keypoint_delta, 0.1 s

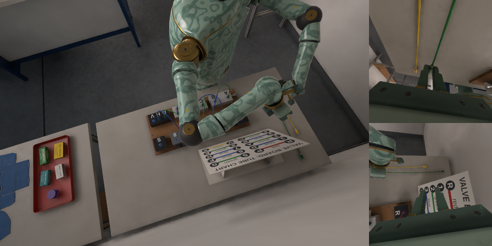R 355 698 267, 56 82 -12, 33 -35 -88, 24. L 437 933 521, -14 87 46, -95 0 -30, 12. Base. Camera 1801, -7 94 33, 100 7 0

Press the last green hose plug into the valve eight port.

R533527512471513498488511508 L490495530511499504488499497 B500500500
